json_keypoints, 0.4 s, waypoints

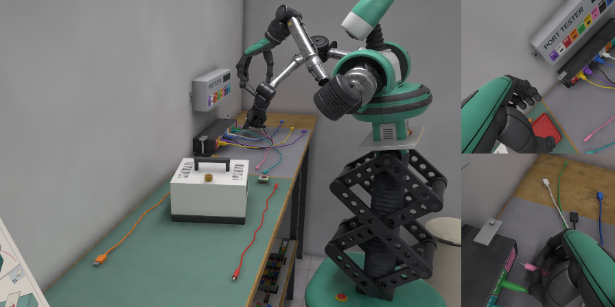R 583 -40 24, 41 23 -88, 18 -97 -18, 0, tips 18 36 106, 19 54 108, 6 45 64, -10 43 57, -22 41 52. L 374 332 308, 0 0 -100, -100 0 0, 61, tips 15 -9 125, 21 -85 126, 4 -85 125, -12 -86 122, -27 -87 110. Base. Camera -232 1736 538, 42 -85 -30, -89 -45 1
{"right": {"points": [533.1, -67.9, 130.1, 580.8, -30.0, 26.1, 584.3, -49.4, 22.6], "thumb": [17.9, 35.9, 106.4], "index": [19.3, 53.9, 108.4], "middle": [6.4, 44.7, 64.1], "ring": [-10.0, 42.6, 57.2], "little": [-21.9, 41.3, 51.9]}, "left": {"points": [373.6, 331.9, 427.7, 333.2, 331.9, 307.8, 413.8, 331.8, 307.7], "thumb": [15.3, -9.2, 124.5], "index": [20.9, -85.0, 125.6], "middle": [4.1, -84.7, 125.3], "ring": [-12.4, -85.6, 121.6], "little": [-27.0, -87.1, 109.5]}, "base": [0.0, 0.0, 0.000]}

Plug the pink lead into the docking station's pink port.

{"right": {"points": [532.3, -68.6, 129.7, 580.5, -30.3, 26.1, 584.1, -49.7, 22.6], "thumb": [17.9, 39.9, 104.5], "index": [19.3, 49.9, 105.4], "middle": [6.4, 44.9, 64.6], "ring": [-10.0, 42.6, 57.7], "little": [-21.0, 41.3, 52.7]}, "left": {"points": [373.1, 331.7, 427.5, 332.7, 331.8, 307.6, 413.5, 331.7, 307.5], "thumb": [15.4, -8.9, 124.5], "index": [20.9, -84.4, 125.6], "middle": [4.1, -84.4, 125.3], "ring": [-12.4, -85.8, 121.6], "little": [-27.0, -87.2, 109.5]}, "base": [0.2, 0.1, 0.000]}
